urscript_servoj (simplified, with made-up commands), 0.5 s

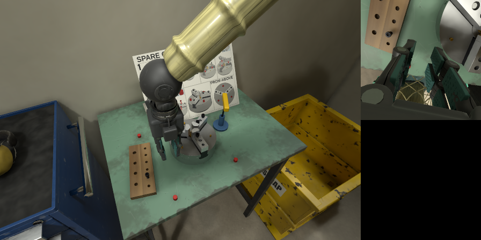R joints 133 25 41 123 -65 -49 -96, 597 -70 140, 1 1 -100, -22 -97 -2, 28. Torso joints 653. Camera 297 52 582, 61 -34 -71, -52 -85 -4
servoj([2.3209, 0.4334, 0.7081, 2.1400, -1.1422, -0.8543, -1.6706])
rq_move(192)
set_torso([0.653])

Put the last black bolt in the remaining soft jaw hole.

servoj([2.2212, 0.2387, 0.7243, 2.0665, -1.1727, -0.7530, -1.4349])
